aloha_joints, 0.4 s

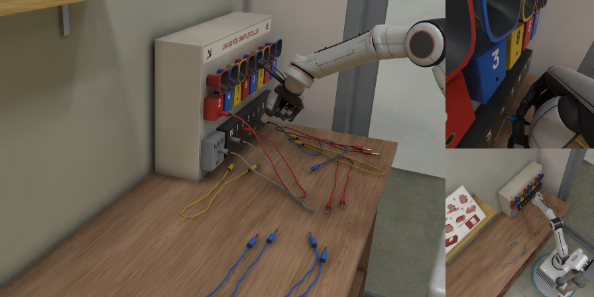R joints 25 37 80 -52 33 93, 780 -388 78, 46 4 -89, 10 -100 0, 0, tips 25 51 155, 26 78 157, 9 64 90, -15 61 80, -31 59 73. Torso joints 425. Base. Camera 173 1243 684, 39 -84 -37, -90 -43 4
[0.441, 0.651, 1.392, -0.907, 0.573, 1.619, 0.00, 0.025, 0.051, 0.155, 0.026, 0.078, 0.157, 0.009, 0.064, 0.090, -0.015, 0.061, 0.080, -0.031, 0.059, 0.073, 0.425, 0.000, 0.000, 0.000]

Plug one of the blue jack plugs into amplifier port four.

[0.435, 0.674, 1.356, -0.891, 0.578, 1.605, 0.00, 0.028, 0.070, 0.145, 0.029, 0.062, 0.148, 0.009, 0.064, 0.089, -0.015, 0.061, 0.080, -0.031, 0.059, 0.072, 0.425, 0.000, 0.000, 0.000]
